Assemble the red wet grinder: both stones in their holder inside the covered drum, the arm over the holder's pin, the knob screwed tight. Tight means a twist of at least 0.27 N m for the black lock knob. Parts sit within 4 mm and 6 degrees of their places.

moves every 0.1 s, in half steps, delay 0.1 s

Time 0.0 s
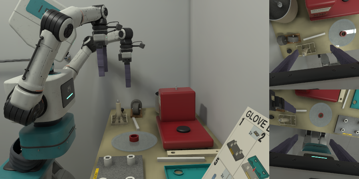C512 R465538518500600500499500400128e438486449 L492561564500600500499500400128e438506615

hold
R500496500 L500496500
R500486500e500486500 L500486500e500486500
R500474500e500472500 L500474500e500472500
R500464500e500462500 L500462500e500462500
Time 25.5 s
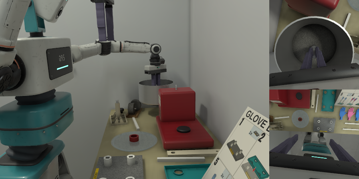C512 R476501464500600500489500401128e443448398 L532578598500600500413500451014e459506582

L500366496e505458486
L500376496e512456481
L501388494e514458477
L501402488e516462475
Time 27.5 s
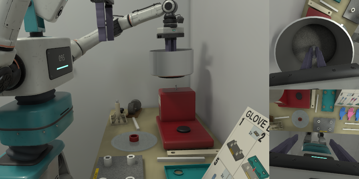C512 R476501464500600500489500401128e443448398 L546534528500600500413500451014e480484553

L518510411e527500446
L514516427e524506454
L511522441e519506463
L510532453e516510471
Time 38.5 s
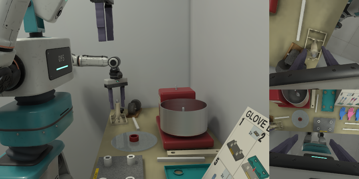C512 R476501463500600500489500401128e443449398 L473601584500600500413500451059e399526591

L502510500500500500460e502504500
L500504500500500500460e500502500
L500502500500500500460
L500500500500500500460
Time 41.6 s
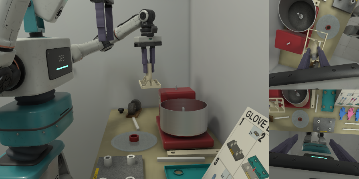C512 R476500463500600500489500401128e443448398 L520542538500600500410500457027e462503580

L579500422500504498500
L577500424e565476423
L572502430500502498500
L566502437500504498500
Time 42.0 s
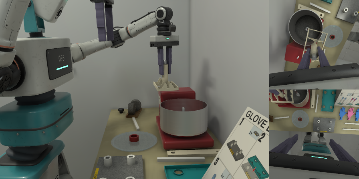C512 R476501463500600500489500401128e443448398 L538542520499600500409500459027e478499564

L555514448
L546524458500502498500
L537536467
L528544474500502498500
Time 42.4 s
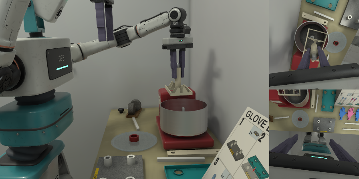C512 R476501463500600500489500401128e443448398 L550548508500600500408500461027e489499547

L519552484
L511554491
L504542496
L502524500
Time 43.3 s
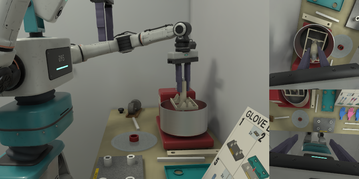C512 R476501463500600500489500401128e443448398 L553560505500600501408501462027e490505545

L500508500
L500516500e500500502
L500520500500500502500
L500522500
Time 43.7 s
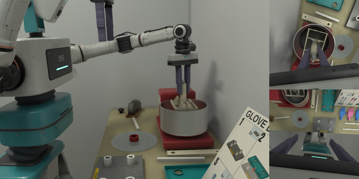C512 R476501463500600500489500401128e443449398 L553563506500600500407500462027e490506546

L500524500
L498524500
L498524500
L500524500
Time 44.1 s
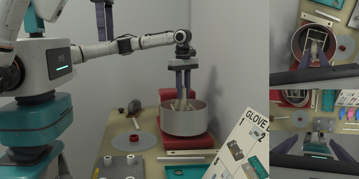C512 R476500463500600500489500401128e443449398 L553569506500600500407500462027e490508546

L500524500
L500522500
L500524500
L500524500
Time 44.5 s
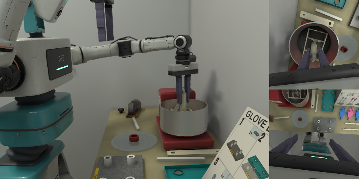C512 R476501463500600500489500401128e443449398 L553574506500600500407500462027e491511547

L500522500
L500518500
L500514500
L500510500
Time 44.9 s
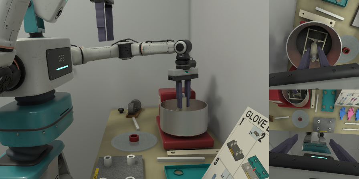C512 R476501463500600500489500401128e443449398 L553579506500600500407499462027e491514547

hold
L498502500
hold
hold
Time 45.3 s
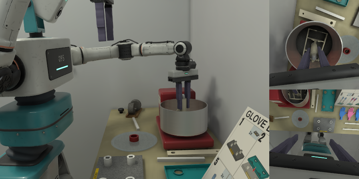C512 R476501463500600500489500401128e443449398 L553580505500600500407500462027e491514547

hold
L500502500500500500523
hold
hold
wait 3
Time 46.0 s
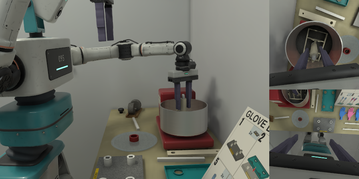C512 R476501463500600500489500401128e443449398 L553580505500600500407500462050e491514547

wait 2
L500496500
L500488500
L500474500
L500460500
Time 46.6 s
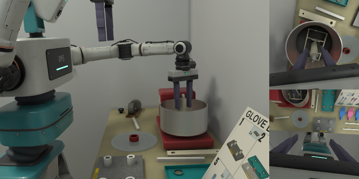C512 R476500463500600500489500401128e443449398 L553578506500600500407500462050e490513547

L500442500e501466494
L500428500
L498430502500502500500
L495446508500504500500
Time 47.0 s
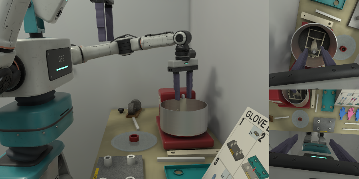C512 R476501463500600500489500401128e443449398 L553565506500600500407500463050e490506546

L491462517500506500506
L481472531500506502500
L474478542500506502500
L470484552500508500500
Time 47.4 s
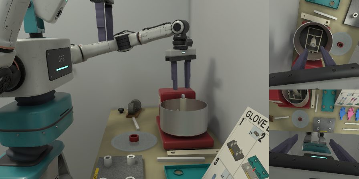C512 R476501463500600500489500401128e443449398 L551557509500600500406500466050e488504549

L462492565500510500500
L453498580500512500500e454504572
L448504588500514500500e443504575
L446508592500514500500
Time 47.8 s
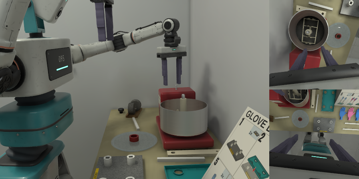C512 R476500463500600500489500401128e443449398 L542555524500600500404500473056e480504563

L444512592500514502500
L446514592502514502500
L446518592502514502500
L446518592500514502500
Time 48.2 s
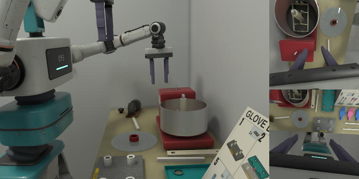C512 R476501463500600500489500401128e443448398 L529558547501600500401501486056e461509581

L446520594500514500500
L446522592500514500500
L446526590502514502500
L448528588502514502500
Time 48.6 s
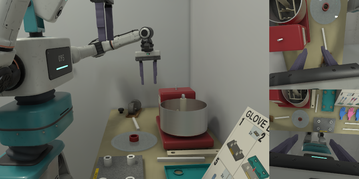C512 R476500463500600500489500401128e443448398 L518562565501600499400501495056e448512588

L451530584500514500500
L453532578500514500500
L458534573502512500500
L462538569502510500500
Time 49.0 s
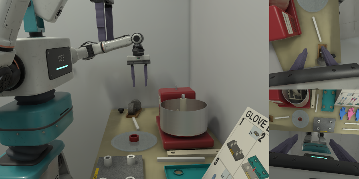C512 R476500463500600500489500401128e443448398 L505570586500600499400500508056e430516593

L465542561502510500500
L467544553500510500500
Re498500500 L474544546500510500500e472512502
L479546536502508500500
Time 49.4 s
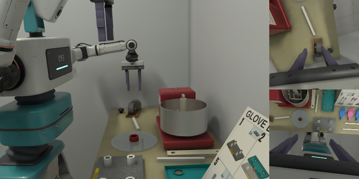C512 R476500463500600500489500401128e443448398 L498579599500600500401500515056e422518594

L486546527502508500500
L486550521500506500500
L493544513500506500500
L497534506
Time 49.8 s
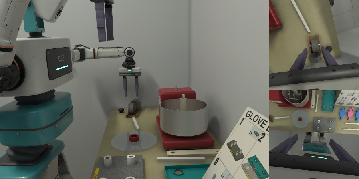C512 R476500463500600500489500401128e443448398 L494590605500600500402500521056e420518594

L500522500
L500510500
L500502500
hold
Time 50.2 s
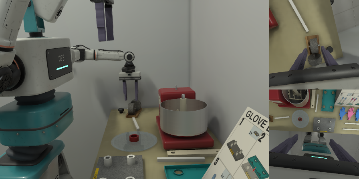C512 R476500463500600500489500401128e443448398 L494594605500600500403500522056e420518594

hold
L500508500
L500516500
L500526500
L500534500
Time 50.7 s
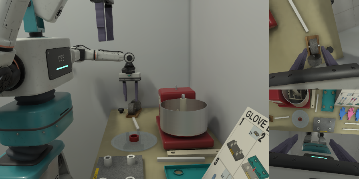C512 R476500463500600500489500401128e443448398 L494596605500600500402500522056e421518594

L500530500
L500522500
L500514500
L500508500500500498460
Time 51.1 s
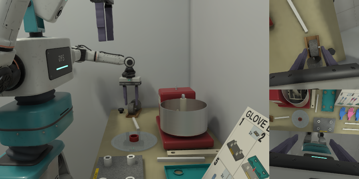C512 R476500463500600500489500401128e443448398 L494603605500600500402500522056e422518594

L500504500500500500460
L500502500500500500460
hold
L498500500500500500461
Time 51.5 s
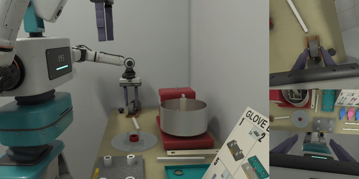C512 R476500463500600500489500401128e443448398 L494603605500600500402500522035e422518594

hold
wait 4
L500494500
L500482500
L502458498
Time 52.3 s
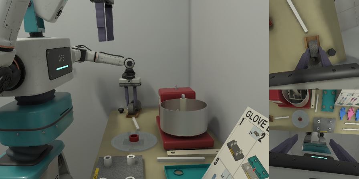C512 R476501463500600500489500401128e443448398 L494603605500600500403500522035e422518594

L502436498500496500500
L503428494500488498500
L507424493500480498500
L511424485500476500500
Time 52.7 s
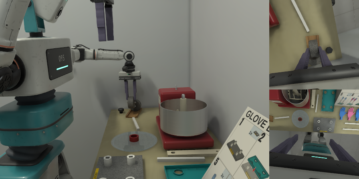C512 R476500464500600500489500401128e443448398 L494589605500600500401500514035e420518594

L516426477500476500500
L518432471500476498500
L523434468500474498500
L525440462500474500500
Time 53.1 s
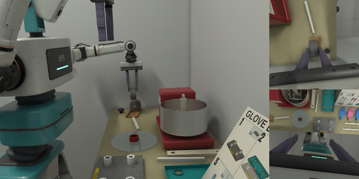C512 R476501464500600500489500401128e443448398 L498575599500600500400500494035e424517594

L528444456500474500500
L532446451500474500500
L537446447500472500500
L539448441500470498500
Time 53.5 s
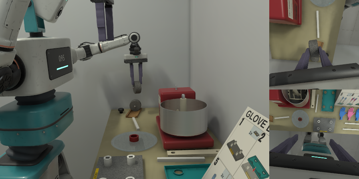C512 R476501464500600500489500401128e443448398 L506564589499600500404500473035e433515593

L544448433500468498500
L548450428500466500500e562478479
L551452424500464500500e562474477
L553454420500462498500e567474472
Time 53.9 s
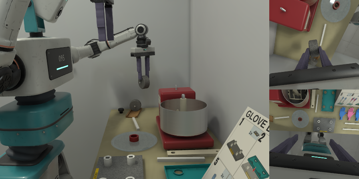C512 R476501464500600500489500401128e443448398 L516554573500600500414500449035e447511589

L553458418500462500500e567474466
L555462418500464500500
L553466420500466498500
L549472424500466498500
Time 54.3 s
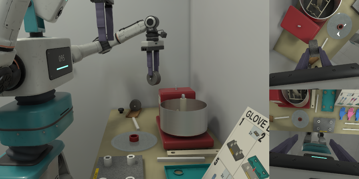C512 R476501463500600500489500401128e443448398 L527548557499600500429500429035e459507582

L548476428498466498500
L546482432498470500500
L544488435500472500500
L539494439500474498500
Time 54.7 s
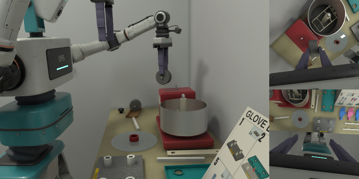C512 R476501463500600500489500401128e443448398 L539545540499600500451500413035e475502569

L535498445500476498500
L532504451500478500500e530494458
L530512454500480500500e525494462
L528520458500480498500e523502468
